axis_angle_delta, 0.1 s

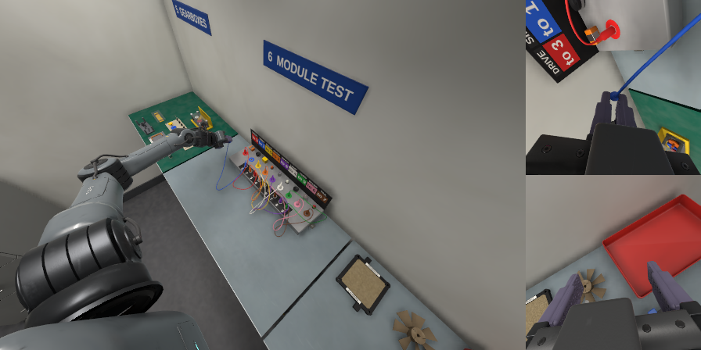R 454 -431 223, 68 -30 -67, -41 -91 0, 94. L 512 719 135, 75 20 -63, -62 56 -55, 11. Base. Head 50 55. Camera 206 56 801, 37 45 -82, 77 -64 0

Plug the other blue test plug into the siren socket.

right position: 0.0 0.0 0.0
left position: 1.1 -2.5 0.6; rotation: -0.84 0.03 0.54 19.5; gripper: 0.0
base: 0.0 0.0 0.0
